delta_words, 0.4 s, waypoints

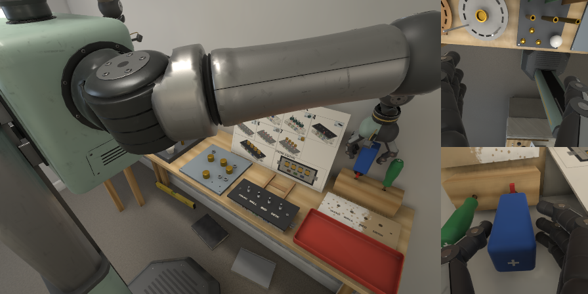R 436 484 550, 9 99 13, -76 -2 65, 56, tips 0 -38 145, 23 36 146, 0 36 147, -23 36 147. L -386 305 914, 0 100 0, 77 0 -64, 126, tips 0 76 145, 23 -74 147, 0 -74 147, -23 -74 147. Base. Camera 654, -4 61 79, 100 6 0

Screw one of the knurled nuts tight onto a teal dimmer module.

R left 11 up 70 near 9 tipaway 0 open 1t500499500i500500500m500500500r500500500 L up 1 B500500500
